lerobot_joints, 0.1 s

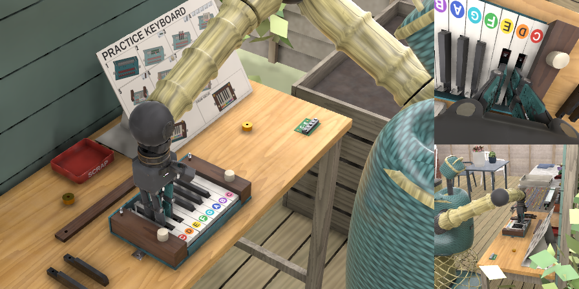R joints 118 5 74 105 -65 -72 93, 550 225 45, 0 -1 -100, 1 100 -1, 12. Torso joints 430. Camera -189 1018 1049, 47 -64 -61, -80 -59 0
{"j1.pos": 118.0, "j2.pos": 5.2, "j3.pos": 74.3, "j4.pos": 105.4, "j5.pos": -65.2, "j6.pos": -72.3, "j7.pos": 92.8, "grip.pos": 11, "t1.pos": 429.5}

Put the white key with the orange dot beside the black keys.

{"j1.pos": 118.2, "j2.pos": 5.3, "j3.pos": 74.4, "j4.pos": 105.4, "j5.pos": -65.0, "j6.pos": -72.4, "j7.pos": 92.8, "grip.pos": 0, "t1.pos": 429.6}
